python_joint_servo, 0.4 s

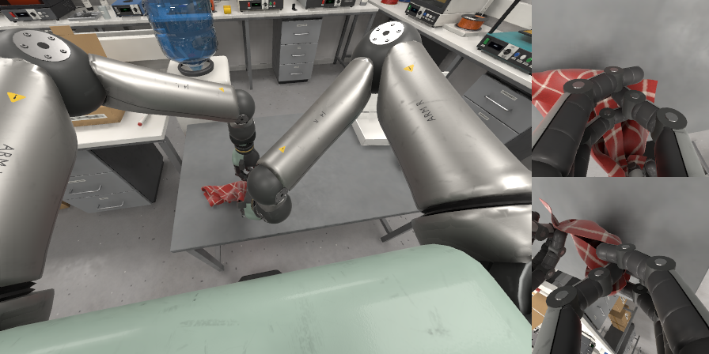R joints 104 9 -118 137 -67 -42 35, 402 -3 889, 50 24 -83, -87 7 -50, 0, tips 0 -6 143, 23 -12 141, 0 10 149, -23 1 145. L joints 107 2 -122 88 -58 18 -115, 525 -17 873, 0 -1 -100, -37 -93 1, 0, tips 0 0 143, 23 12 140, 0 -14 148, -23 7 141. Torso joints 712. Base. Head -10 55. Camera 126 -13 1427, 56 -10 -82, -17 -98 0
right.servo_j([1.814, 0.153, -2.061, 2.386, -1.173, -0.728, 0.609])
right.gripper.move(0.000)
right.move_thumb(0.000, -0.006, 0.143)
right.move_index(0.023, -0.012, 0.141)
right.move_middle(0.000, 0.010, 0.149)
right.move_ring(-0.023, 0.001, 0.145)
left.servo_j([1.863, 0.028, -2.136, 1.532, -1.015, 0.310, -2.009])
left.gripper.move(0.000)
left.move_thumb(0.000, 0.000, 0.143)
left.move_index(0.023, 0.012, 0.140)
left.move_middle(0.000, -0.014, 0.148)
left.move_ring(-0.023, 0.007, 0.141)
torso.move(0.712)
base.move(0.000, 0.000, 0.000)
head.move(-0.174, 0.961)

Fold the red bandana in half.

right.servo_j([1.825, 0.164, -2.051, 2.390, -1.172, -0.713, 0.601])
right.move_thumb(0.000, 0.014, 0.131)
right.move_middle(0.000, -0.009, 0.140)
right.move_ring(-0.023, -0.008, 0.140)
left.servo_j([1.869, 0.021, -2.128, 1.432, -1.054, 0.369, -1.962])
left.move_thumb(0.000, -0.019, 0.130)
left.move_middle(0.000, 0.006, 0.141)
left.move_ring(-0.023, 0.009, 0.140)
